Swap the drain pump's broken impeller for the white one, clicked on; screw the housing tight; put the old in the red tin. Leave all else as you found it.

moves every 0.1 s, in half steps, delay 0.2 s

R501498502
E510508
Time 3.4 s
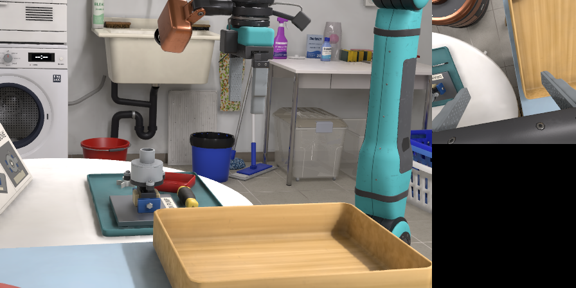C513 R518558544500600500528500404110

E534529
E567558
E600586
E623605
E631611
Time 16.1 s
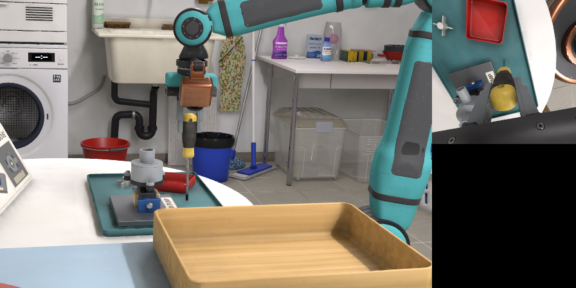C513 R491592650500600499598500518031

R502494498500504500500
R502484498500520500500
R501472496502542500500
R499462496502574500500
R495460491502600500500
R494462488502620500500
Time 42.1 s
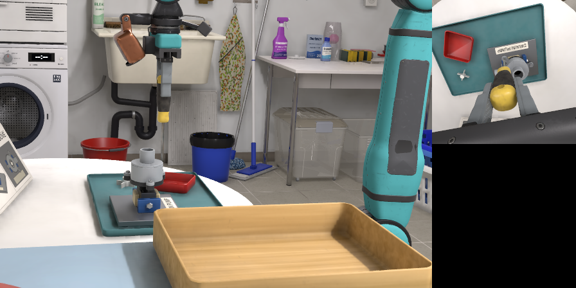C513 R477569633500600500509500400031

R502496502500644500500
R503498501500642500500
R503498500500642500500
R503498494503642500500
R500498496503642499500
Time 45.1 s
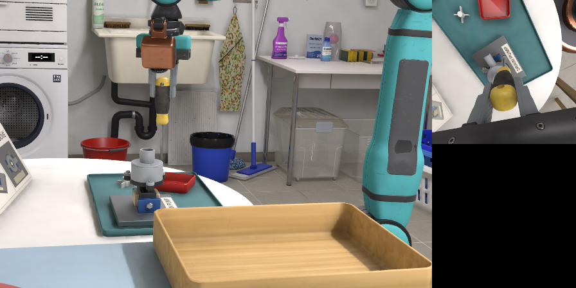C513 R477570633501600500600499505031

R502504501498354499500
R503504500498356499500
R504500499500380500500
R504492498500422500500
R504488499500488500500
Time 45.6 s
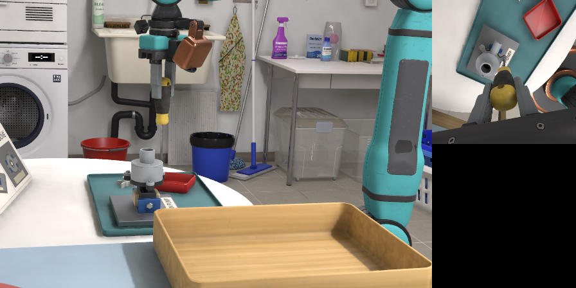C513 R477570633500600500548500587031

R502488502500554500500
R502490502500606500500
R501494502500632500500
R501496502500640500500
R500498503500642500500
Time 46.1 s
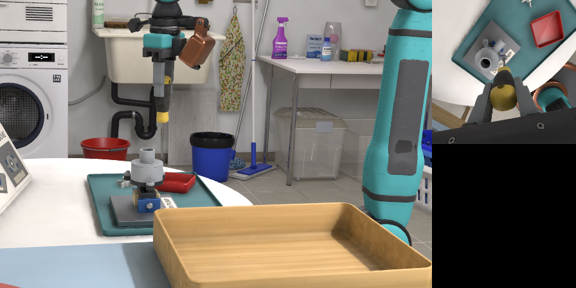C513 R477569633500600500544500590031

R500498503500642500500
R501498498502642501500
R503496499502642501500
R504496498502642502500
R504496502500642502500
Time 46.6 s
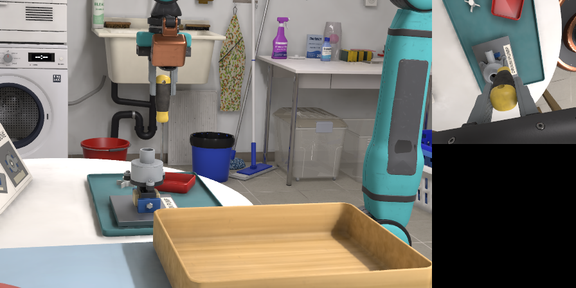C513 R476569633501600500600499501031

R505498503501642502500
R502498504500644500500
R503498503500644500500
R504498498502644501500
R505498498502642501500
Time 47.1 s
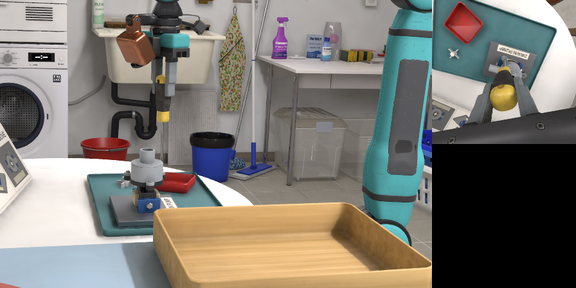C513 R477569633501600500563500422031

R505496497502642501500
R504496502500642500500
R502496502500642500500
R501498497502642499500
R501498497502644499500
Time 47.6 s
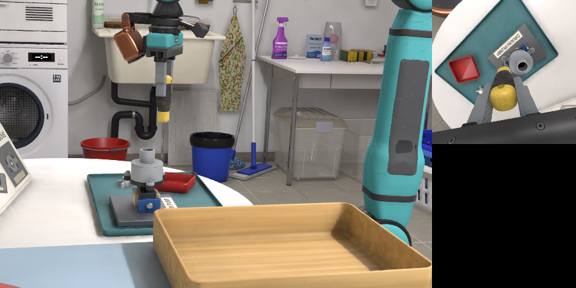C513 R477569633500600500467500406031

R502498496503644500500
R504498498502644501500
R503498497502642501500
R502498500500626500500
R502498500500584500500
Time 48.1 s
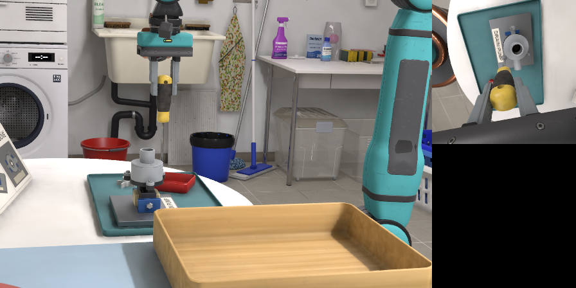C513 R477569633500600500401500489031

hold
R502496499500514500500
hold
hold
R502506499
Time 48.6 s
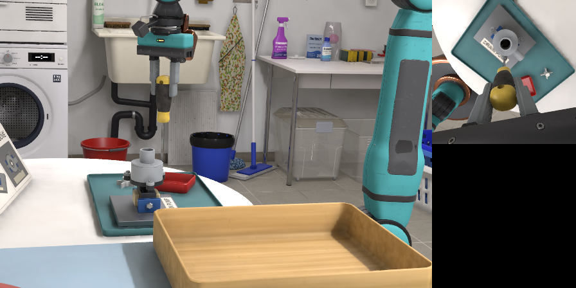C513 R477569633500600500406500535031

R502512499500494500500
R502512499500456500500
R504506500500412500500
R503504503497378499500
R503504504498362498500
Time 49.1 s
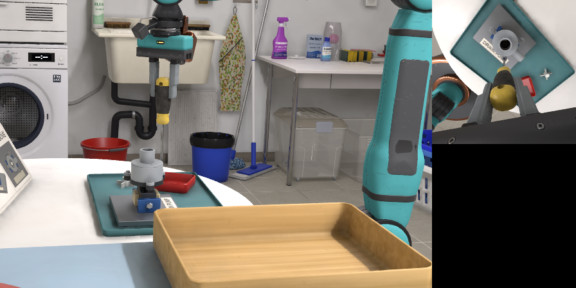C513 R477570633500600501405500530031

R502504504498358498500
R504504501500356500500
R504504502500356500500
R503504502500356500500
R500504503499356499500
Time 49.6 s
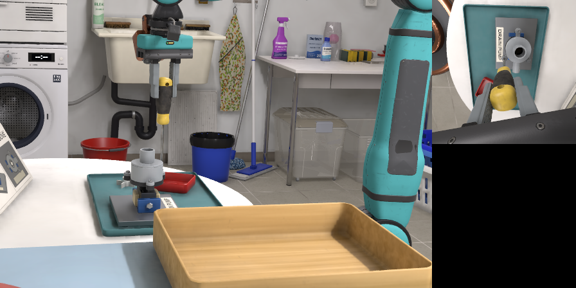C513 R477570633500600500425500434031

R499504503499356498500
R499504503499356498500
R502504500500356500500
R502504500500356500500
R502504501500356500500
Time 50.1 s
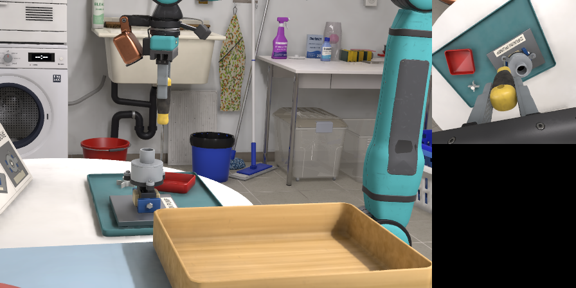C513 R477570633500600500516500401031

R501504503498356499500
R500504503498356499500
R498504501499356498500
R502504499500356500500
R502504499500356500500
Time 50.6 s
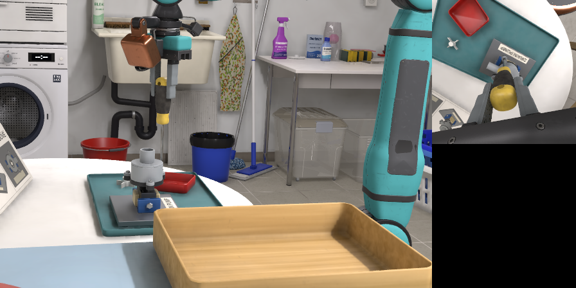C513 R477570633500600500588500452031

R502504498500356500500
R502504498500356500500
R499504497501356498500
R503504499500356500500
R504504498500358500500
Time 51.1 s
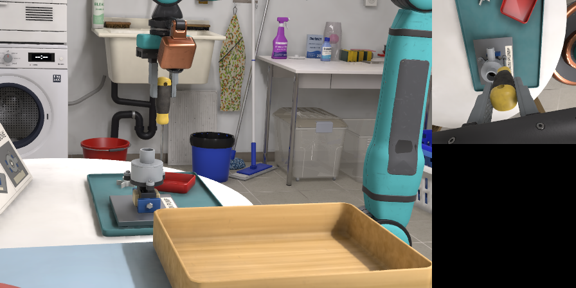C513 R477570633500600500587500549031

R503498498500392500500
R504490498
R500488500499510498500
R502488502500572500500
R500492502500616500500
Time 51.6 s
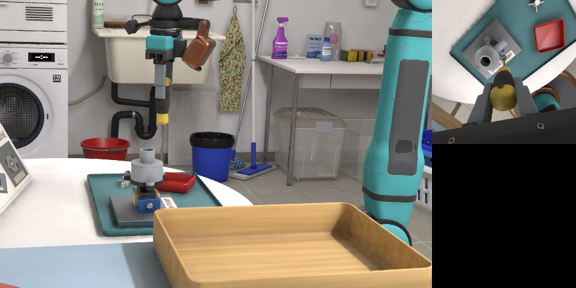C513 R477570632500600500521499598031

R499496503500634500500
R499496503500640500500
R503496500501642502500
R503496500502642501500
R504498500501642503500
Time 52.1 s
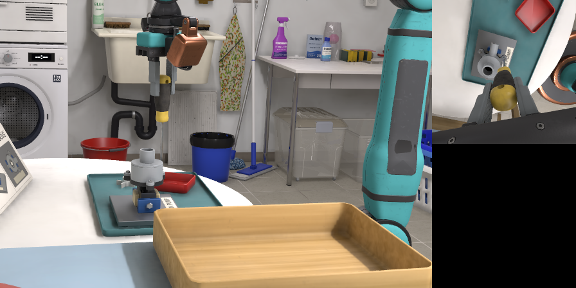C513 R476568633501600500585499553031

R503498503499642502500
R504498502500644502500
R503496504500644500500
R503498503500644500500
R504498502500642500500
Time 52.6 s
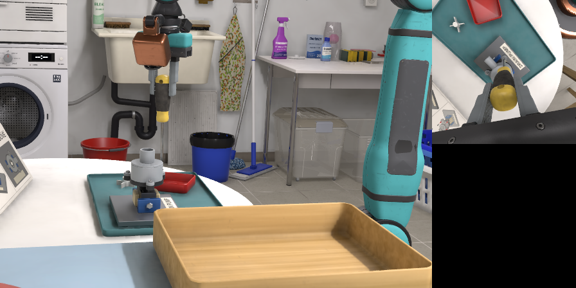C513 R477568633500600500594500466031

R506498500501642501500
R506496499502642501500
R503496499502642501500
R503496497502642500500
R502498498502644500500
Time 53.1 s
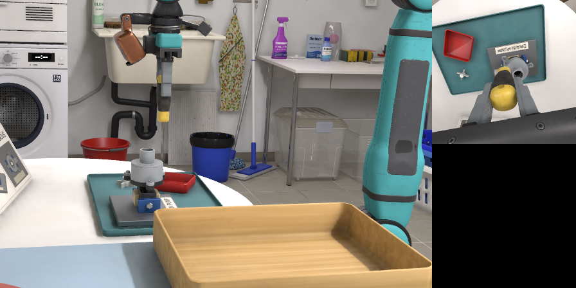C513 R477568633500600500521500402031

R504498499500644500500
R503498501500644500500
R503498501500642500500
R499498499501642499500
R500498496503642499500
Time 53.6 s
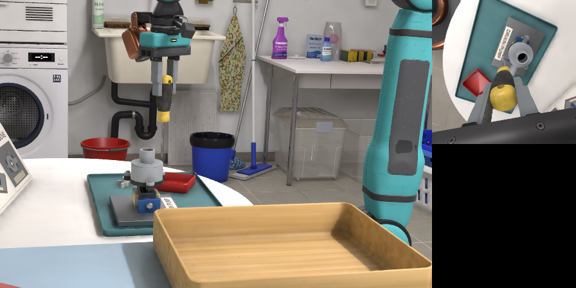C513 R477568633500600500428500431031

R501496496502642501500
R502502500500614500500
R502508500500572500500
R504512499500504500500
R504508499500438500500
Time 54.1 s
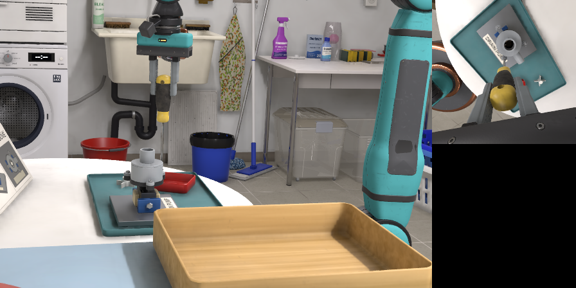C513 R477569633500600500404500527031

R504504501500390500500
R503504503498366498500
R502504504498358498500
R502504502498356498500
R504504501500356500500
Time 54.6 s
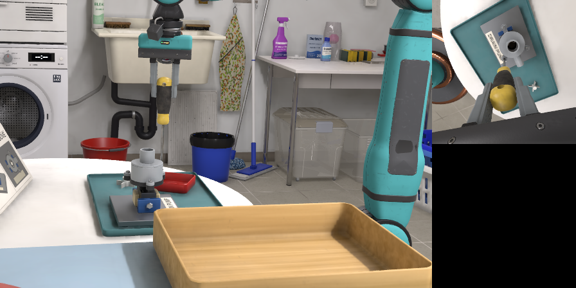C513 R477570633500600500401500487031

R504504500500356500500
R501504501499356499500
R501504502499354498500
R501504502499354498500
R500504500500354498500
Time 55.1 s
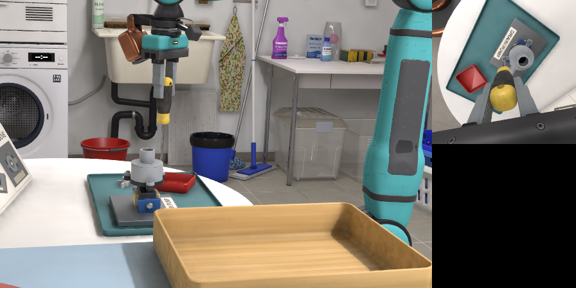C513 R477570633500600500458500409031

R500504500500356498500
R500504500500356498500
R501504503498356499500
R502504501498354499500
R501504501499354499500
